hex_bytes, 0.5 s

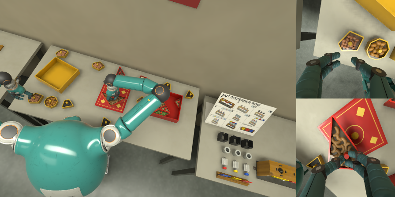R -87 1092 511, 0 100 0, 69 0 72, 2, tips 0 -10 145, 12 14 147, -12 5 143. L -642 1102 482, 0 100 1, 100 0 2, 26, tips 0 22 146, 12 -21 146, -12 -20 146. Base. Camera 1208, 13 89 43, 99 -14 0

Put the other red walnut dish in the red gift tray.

534CBA802810806801FFF80080C7F880080080080080C800800800800800800800CB7800800800800800800800800800800800800
